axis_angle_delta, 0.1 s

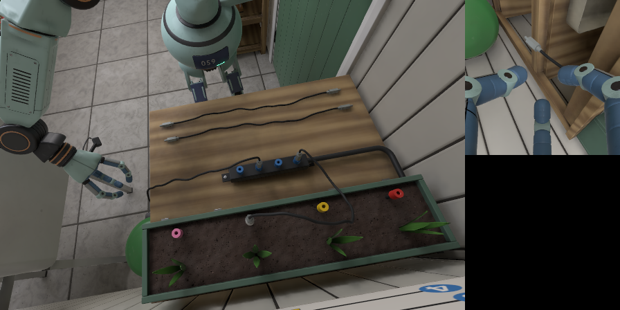R 475 -382 754, 41 42 -81, 50 64 58, 35, tips 0 -25 147, 22 13 146, -22 12 146. Base. Camera 747 -68 1353, -40 4 -92, 28 96 -8

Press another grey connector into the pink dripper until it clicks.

position: 0.2 1.1 -1.1; rotation: -0.22 -0.04 -0.97 6.5; gripper: 3.5; thumb: 0.0 0.0 0.0; index: 0.0 0.0 0.0; middle: -0.1 0.1 0.0
base: 0.0 0.0 0.0
